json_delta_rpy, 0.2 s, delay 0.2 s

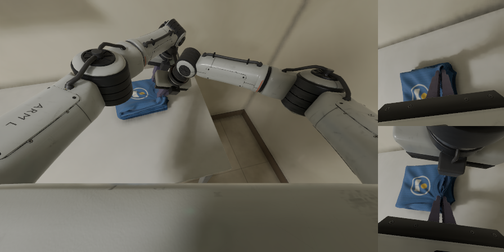R 570 129 849, 33 50 -80, 34 -85 -40, 7. L 682 170 852, 22 47 -85, 33 -86 -39, 7. Base. Head 0 58. Camera 139 0 1270, 53 0 -85, 0 -100 0

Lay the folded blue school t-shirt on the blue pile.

{"right": {"position": {"x": -0.7, "y": 1.9, "z": 1.2}, "grip": 0.05}, "left": {"position": {"x": 0.0, "y": 1.9, "z": 0.9}, "rotation": {"roll": 0.3, "pitch": 0.2, "yaw": 0.0}}}
